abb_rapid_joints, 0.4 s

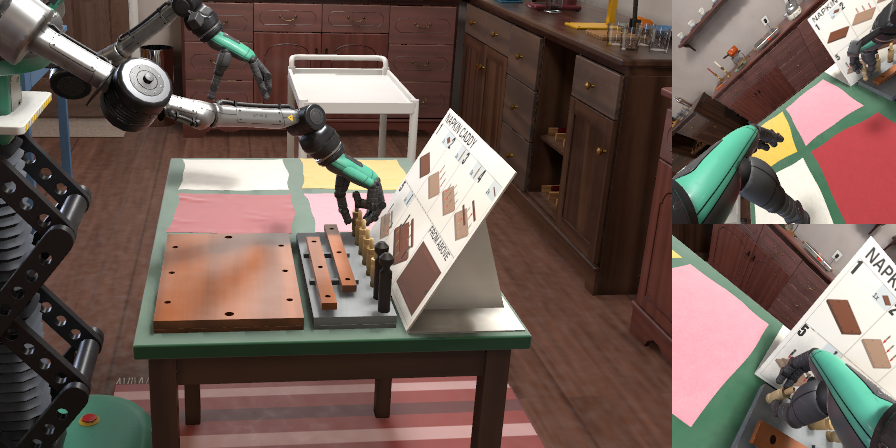R joints 55 3 -53 41 18 -50 40, 639 -59 820, 0 0 -100, 100 0 0, 21, tips 15 30 125, 24 66 125, 6 65 125, -10 40 66, -21 39 60. L joints 7 34 -1 128 28 -90 21, 419 264 990, 1 0 -100, -100 0 -1, 96, tips 15 12 123, 21 -106 124, 4 -106 125, -13 -107 122, -28 -104 102. Torso joints 326. Base. Camera 385 -1682 1406, 12 93 -34, 99 -12 3
T_ROB_R: MoveAbsJ [54.6,2.9,-53.4,40.7,18.4,-49.6,40.0], vmax, fine, tool0;
T_ROB_R: g_MoveTo 20.8;
T_ROB_R: Set_thumb [15.4,29.8,124.7];
T_ROB_R: Set_index [23.8,66.3,125.2];
T_ROB_R: Set_middle [6.0,64.9,125.4];
T_ROB_R: Set_ring [-9.8,40.3,66.2];
T_ROB_R: Set_little [-21.2,39.2,59.7];
T_ROB_L: MoveAbsJ [6.6,33.8,-0.8,128.3,27.7,-90.4,20.8], vmax, fine, tool0;
T_ROB_L: g_MoveTo 96.0;
T_ROB_L: Set_thumb [15.0,12.0,123.1];
T_ROB_L: Set_index [21.1,-105.7,124.2];
T_ROB_L: Set_middle [4.0,-106.2,125.3];
T_ROB_L: Set_ring [-12.5,-106.9,121.5];
T_ROB_L: Set_little [-28.1,-104.4,102.2];
Set_torso [326.2];
Set_base [0.0,0.0,0.0];

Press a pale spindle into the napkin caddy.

T_ROB_R: g_MoveTo 6.0;
T_ROB_R: Set_thumb [15.4,38.1,124.8];
T_ROB_R: Set_index [23.7,59.6,125.2];
T_ROB_R: Set_middle [6.0,56.5,125.4];
T_ROB_R: Set_ring [-9.8,40.3,66.4];
T_ROB_R: Set_little [-21.4,39.2,59.5];
Set_base [0.0,-0.1,0.0];
